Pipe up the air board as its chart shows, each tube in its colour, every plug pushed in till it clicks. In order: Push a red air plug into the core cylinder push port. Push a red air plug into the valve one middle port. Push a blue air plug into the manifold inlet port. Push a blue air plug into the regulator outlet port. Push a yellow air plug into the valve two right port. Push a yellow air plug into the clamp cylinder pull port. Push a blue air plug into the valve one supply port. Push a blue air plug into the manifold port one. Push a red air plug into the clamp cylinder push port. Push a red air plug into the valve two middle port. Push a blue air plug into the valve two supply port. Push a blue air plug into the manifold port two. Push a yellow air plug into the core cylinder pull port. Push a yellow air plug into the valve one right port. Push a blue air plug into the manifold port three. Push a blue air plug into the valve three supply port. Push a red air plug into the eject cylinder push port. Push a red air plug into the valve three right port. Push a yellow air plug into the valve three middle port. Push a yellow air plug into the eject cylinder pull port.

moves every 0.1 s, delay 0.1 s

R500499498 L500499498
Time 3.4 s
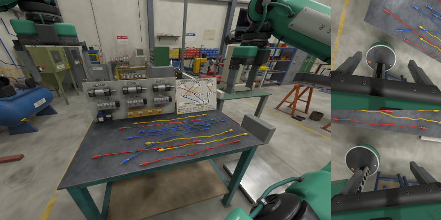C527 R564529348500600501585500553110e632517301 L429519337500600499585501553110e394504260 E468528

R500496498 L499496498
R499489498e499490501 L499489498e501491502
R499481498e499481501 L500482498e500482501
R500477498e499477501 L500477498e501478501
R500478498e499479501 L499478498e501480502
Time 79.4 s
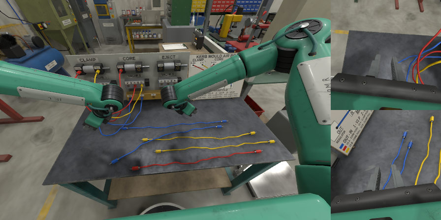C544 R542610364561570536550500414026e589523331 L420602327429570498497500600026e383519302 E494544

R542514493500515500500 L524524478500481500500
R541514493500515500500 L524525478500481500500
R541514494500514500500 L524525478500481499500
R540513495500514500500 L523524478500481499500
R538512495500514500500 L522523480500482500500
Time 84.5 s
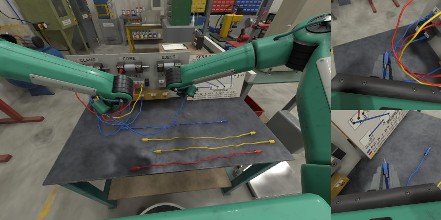C544 R532595386545570555578499437015e587519330 L425589348430566527545512589015e388508299 E494544

R461501517501486501500 L500489537498519501500
R461504516501486500500 L502492537498519501500
R460506515500485500500 L506494538499519501500
R462510514500485501500 L509498537499519501500
R463514514500485501500 L512501537499519501500
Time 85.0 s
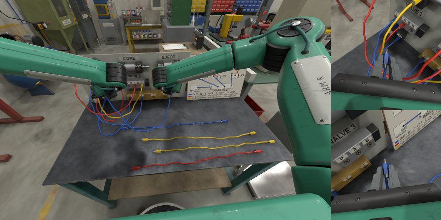C544 R510596395529570565592499460015e575523333 L426585369442567547572516567015e386510298 E494544

R465519512500485501500 L515506535498518501500
R467523510500485500500e481517507 L517512533498518501500
R470528507500485500500e483517506 L519516530499519500500
R473531505500486501500 L520520526498519500500
R476532503500486501500 L520523523498518500500
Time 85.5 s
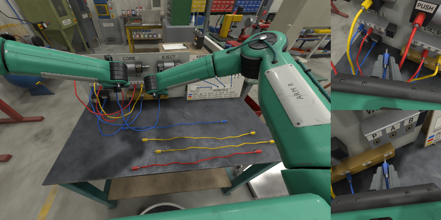C544 R491609401509571570599499487015e565532337 L434591388460568562591520537015e388516303 E494544

R480532502500486501500 L520525519498518500500
R483529500500488500500 L519523515499516500500
R487523499500491500500 L515518510499512500500
R493514499500494501500 L509511505499508500500
R499506499 L505505501
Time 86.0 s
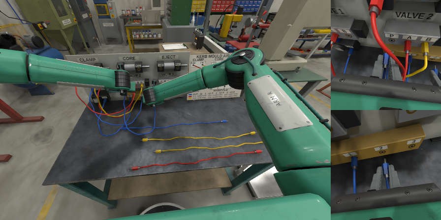C544 R481625402494571570600499509015e562541339 L442602397478570568597521510015e389523307 E494544

hold
hold
hold
hold
hold
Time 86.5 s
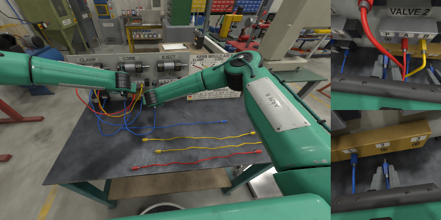C544 R481626402493571570600500510015e562542339 L443603397479570569597521508015e389523307 E494544

R502498500
hold
R501499499
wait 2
R500498507 L499497508e507499504
R500497515 L498495516
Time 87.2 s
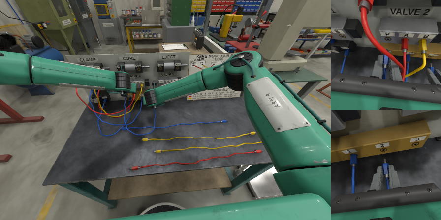C544 R481625404493571570600500510015e562542339 L443603399479570569597521508015e390522308 E494544

R500497514 L499496515
R500499509 L500498510
R500499506 L500498507
R500498506501500500500 L501498506
R500498508 L500499509
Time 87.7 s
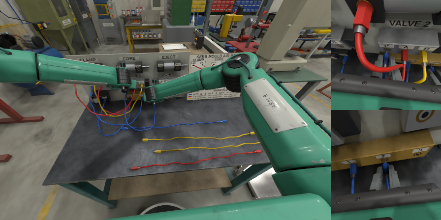C544 R480625410493571570600500510015e561543339 L442602405479570568597521508015e392523310 E494544

R500499511 L499499511
R500499512 L499499512
R500499512 L499499512
R500499512 L499499512
R500499507 L499499507
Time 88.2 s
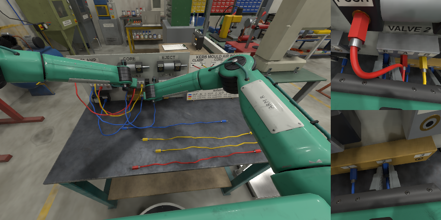C544 R480625414493571570600500510015e559545341 L442603409479571568597521509015e394525312 E494544

R500499503 L499499502
R501498498 L500499498
R501498497 L500499497
hold
hold
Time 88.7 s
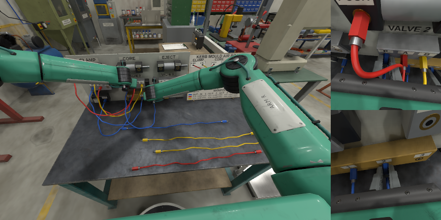C544 R480625412493570571600500510015e560544339 L442602407479570569597521508015e393524310 E494544

hold
hold
L501498497
R501498498
hold
L501498496
hold
hold
R501498498500500500511 L501498496500499501511
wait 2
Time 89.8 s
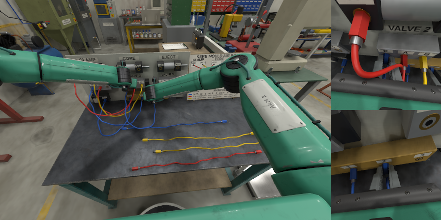C544 R480625412493570571599500510025e560544339 L442602407479569569597521509026e393524309 E494544

hold
R502497493 L502498496
R503490479500501500500 L502494488
R508483466500505500500 L503489480
R515480459500510500500 L503486474500500500500
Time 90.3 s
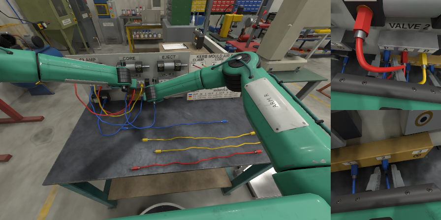C544 R481622405494570571600500508026e563539338 L442601403478569569597521509026e391521307 E494544

R525482459500513500500 L502486472
R534486462500514500500e515484496 L500486472
R541491466500514499500e519485495 L499488472500496500500
R546494470500514499500 L496489471501489499500
R549496473499515500500 L497491469502484498500e505490498
